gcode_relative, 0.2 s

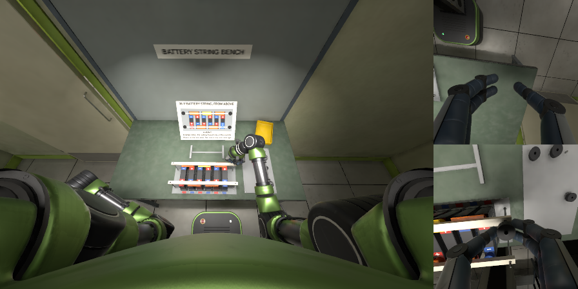R 442 -109 1033, 0 -3 -100, -2 -100 3, 20, tips 0 -20 144, 12 18 146, -12 17 146. L 249 586 1052, 0 -1 -100, -3 100 -1, 26, tips 0 22 145, 12 -21 147, -12 -21 147. Base. Head 0 60. Camera 99 1 1834, 50 0 -87, 0 -100 0

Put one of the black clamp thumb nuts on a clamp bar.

T1 G91 G1 X-0.3 Y-0.2 Z-4.6 A0.0 B0.0 C0.0 S5.4
